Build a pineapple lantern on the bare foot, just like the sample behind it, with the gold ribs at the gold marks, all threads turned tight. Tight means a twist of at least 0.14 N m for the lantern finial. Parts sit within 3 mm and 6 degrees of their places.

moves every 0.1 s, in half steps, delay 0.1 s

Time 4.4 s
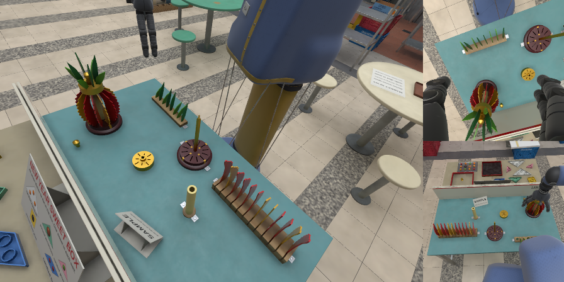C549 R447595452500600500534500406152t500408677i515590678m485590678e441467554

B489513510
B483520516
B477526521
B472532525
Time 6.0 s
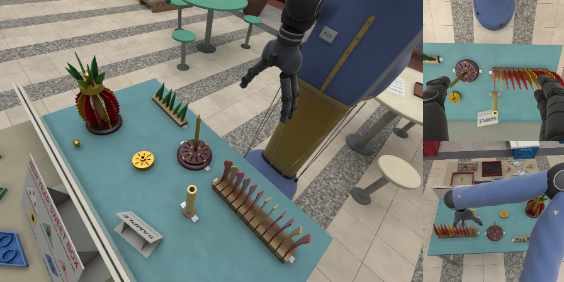C549 R561595375500600500566500425152t500408677i515590678m485590678e522466467

B466539530
B470534527
B475528522
B481522517
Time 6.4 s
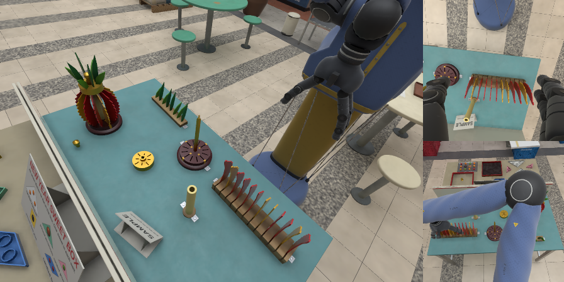C549 R592595364500600500572500430152t500408677i515590678m485590678e543467452

B487516512
B492509507
hold
hold
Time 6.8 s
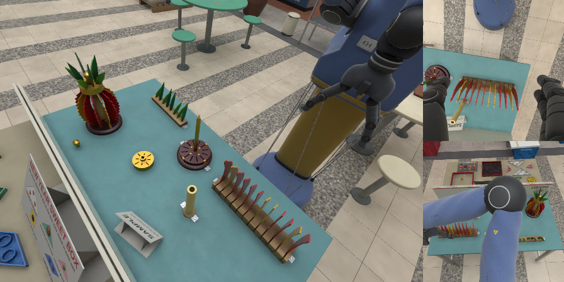C549 R603595360500600500574500433152t500408677i515590678m485590678e550467448

hold
hold
hold
hold
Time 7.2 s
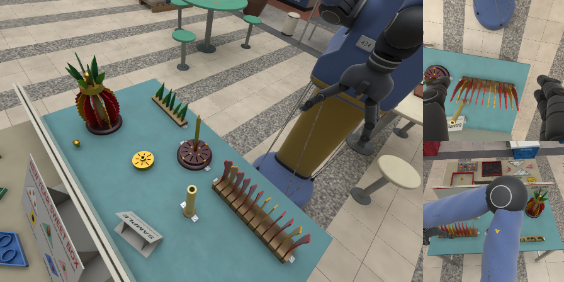C549 R602595360500600500574500433152t500408677i515590678m485590678e550466448

hold
hold
R473510493t500503500i500497500m500497500
R443522484500502500500t500512500i500489500m500489500
